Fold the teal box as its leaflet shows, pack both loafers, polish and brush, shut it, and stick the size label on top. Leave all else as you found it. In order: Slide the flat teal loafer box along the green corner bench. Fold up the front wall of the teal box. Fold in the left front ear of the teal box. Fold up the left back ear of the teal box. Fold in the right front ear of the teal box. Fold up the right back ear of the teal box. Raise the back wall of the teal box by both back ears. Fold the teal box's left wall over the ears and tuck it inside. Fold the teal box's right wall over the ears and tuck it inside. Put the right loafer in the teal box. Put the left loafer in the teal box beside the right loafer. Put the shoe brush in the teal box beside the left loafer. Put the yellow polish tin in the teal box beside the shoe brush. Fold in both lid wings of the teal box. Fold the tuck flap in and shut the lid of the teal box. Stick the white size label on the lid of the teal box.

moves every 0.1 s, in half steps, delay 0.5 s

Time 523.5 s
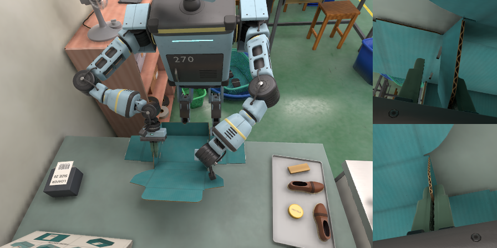C552 R440717371494579439400500509002e374653432 L502725375504587549400499509028e555644392

hold
L500500500
hold
hold
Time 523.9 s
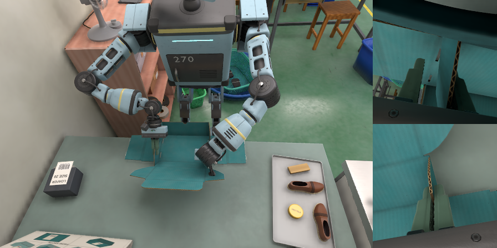C552 R440717373494572431400500509002e373656433 L502726375504588548400500509028e555644392

hold
R496500499498502501534
hold
hold
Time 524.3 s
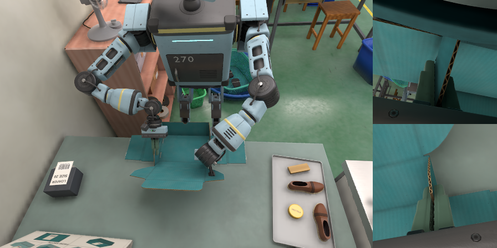C552 R440717373494573432400500508002e373656433 L502726375505587548400500509003e555644392

hold
hold
hold
R502500507504500499500
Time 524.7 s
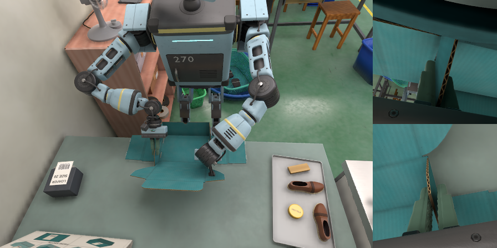C552 R440717373494573431400500509009e373656434 L502726375505587549400500509002e555644392

R503502521515500500500
R501504537523500498500 L500502500492500500500
R502506550530498497500 L499506504481500501500e522476495
R502516563533498498500 L501508504472500503500
R504532573533500498500e498498501 L500510506466500504500
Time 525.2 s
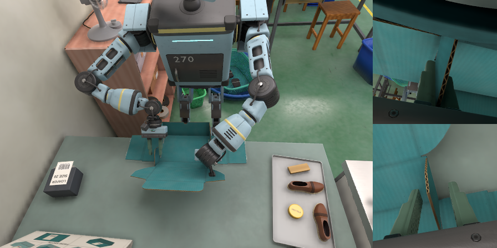C552 R440717373494572431400500509036e373656434 L503726375505587549400500509002e555645392

R506538572530500497500 L500512506462500503500
R503534559523500498500 L500512508460500502500
R503522538515500500500 L500512506460500502500e513462499
R502510517 L500514506462500503500e504470499
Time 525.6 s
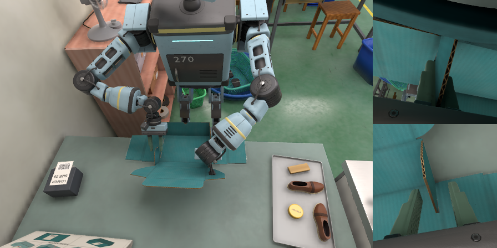C552 R440718380495582443400500509036e372654434 L502727376504590544400500509002e557642391

L501516504462500503500e508492500
L499518502462500503500e506504502
L499516502464500503500e504512501
L500518500472500503500e508526502
